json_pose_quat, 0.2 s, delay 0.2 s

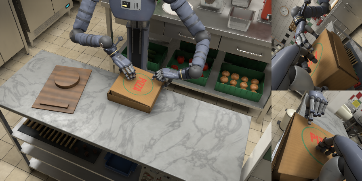R 454 55 83, 8 17 -98, 42 89 19, 81, tips 15 -1 124, 21 95 125, 4 96 125, -12 95 121, -27 93 108. L 463 240 66, 17 -52 -83, 16 85 -50, 40, tips 15 -9 124, 15 -84 125, 6 -44 74, -10 -40 66, -21 -39 60. Base. Camera 1566 334 1149, -68 -14 -72, -21 98 1
{"right": {"position": [0.454, 0.055, 0.083], "rotation": [0.020, 0.219, 0.971, 0.092], "gripper": 0.081, "thumb": [0.015, -0.001, 0.124], "index": [0.021, 0.095, 0.125], "middle": [0.004, 0.096, 0.125], "ring": [-0.012, 0.095, 0.121], "little": [-0.027, 0.093, 0.108]}, "left": {"position": [0.463, 0.240, 0.066], "rotation": [0.103, 0.053, 0.956, -0.269], "gripper": 0.040, "thumb": [0.015, -0.009, 0.124], "index": [0.015, -0.084, 0.125], "middle": [0.006, -0.044, 0.074], "ring": [-0.010, -0.040, 0.066], "little": [-0.021, -0.039, 0.060]}, "base": [0.000, 0.000, 0.000]}

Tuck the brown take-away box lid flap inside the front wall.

{"right": {"position": [0.448, 0.036, 0.069], "rotation": [0.012, 0.220, 0.974, 0.051], "gripper": 0.078, "thumb": [0.015, 0.000, 0.125], "middle": [0.004, 0.092, 0.125], "ring": [-0.012, 0.094, 0.122], "little": [-0.028, 0.096, 0.106]}, "left": {"position": [0.463, 0.240, 0.065], "index": [0.015, -0.085, 0.125], "ring": [-0.011, -0.040, 0.066]}}
